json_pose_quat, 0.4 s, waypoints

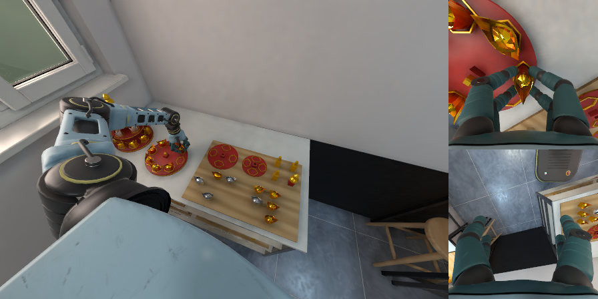R 300 -368 1121, 0 0 -100, 0 100 0, 112, tips 19 -66 131, 19 66 131, -19 66 131, -19 -66 131. L 390 541 805, 0 0 -100, 87 -49 0, 15, tips 19 16 131, 19 -16 130, -19 -15 131, -19 15 131. Base. Head 36 52. Camera 113 45 1454, 50 36 -79, 59 -81 0
{"right": {"position": [0.300, -0.368, 1.121], "rotation": [0.002, 0.000, 1.000, 0.002], "gripper": 0.112, "thumb": [0.019, -0.066, 0.131], "index": [0.019, 0.066, 0.131], "middle": [-0.019, 0.066, 0.131], "ring": [-0.019, -0.066, 0.131]}, "left": {"position": [0.390, 0.541, 0.805], "rotation": [0.001, 0.864, 0.504, 0.000], "gripper": 0.015, "thumb": [0.019, 0.016, 0.131], "index": [0.019, -0.016, 0.130], "middle": [-0.019, -0.015, 0.131], "ring": [-0.019, 0.015, 0.131]}, "base": [0.000, 0.000, 0.000], "head": [0.627, 0.907]}

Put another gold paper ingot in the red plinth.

{"left": {"position": [0.390, 0.540, 0.812], "rotation": [0.001, 0.864, 0.504, 0.001], "gripper": 0.038, "thumb": [0.019, 0.028, 0.131], "index": [0.019, -0.029, 0.130], "middle": [-0.019, -0.029, 0.131], "ring": [-0.019, 0.029, 0.131]}, "head": [0.626, 0.908]}
